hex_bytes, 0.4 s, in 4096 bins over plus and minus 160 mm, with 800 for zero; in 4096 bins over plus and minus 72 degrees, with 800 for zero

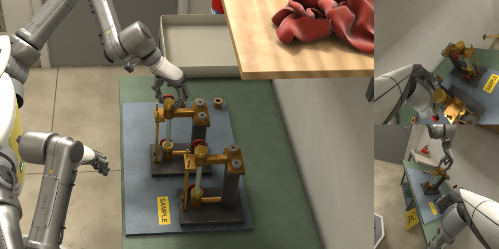R -220 1174 1030, 0 100 0, 70 0 71, 104, tips 9 -10 133, 25 112 135, 7 113 135, -11 113 131. L 6 1190 1370, 0 100 2, -97 0 24, 31, tips 15 -26 134, 25 -74 135, 7 -73 135, -11 -45 61. Base. Camera 1472, 3 68 73, 100 -5 0

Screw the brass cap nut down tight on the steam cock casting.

8008008008008008000008008008008008008008008008008008008007F87FC8028017FACE7D8D8008008008008008008008008008007E67F8800800800
